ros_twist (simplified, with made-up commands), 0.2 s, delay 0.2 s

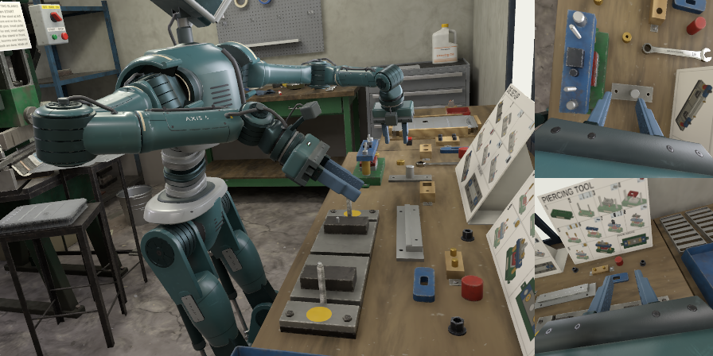R 469 -333 224, 81 1 -59, 1 -100 -1, 38. L 509 335 137, 5 36 -93, 99 -12 1, 43. Base. Camera 579 -1086 502, -32 90 -31, 95 29 -12

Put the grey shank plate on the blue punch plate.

right_twist: {linear: {x: 0.000, y: 0.000, z: 0.000}, angular: {x: 0.00, y: 0.00, z: 0.00}}
right_gripper: {position: 0.038}
left_twist: {linear: {x: 0.050, y: -0.017, z: -0.068}, angular: {x: 0.30, y: 0.00, z: 0.11}}
left_gripper: {position: 0.043}
cmd_vel: {linear: {x: 0.000, y: 0.000}, angular: {z: 0.00}}
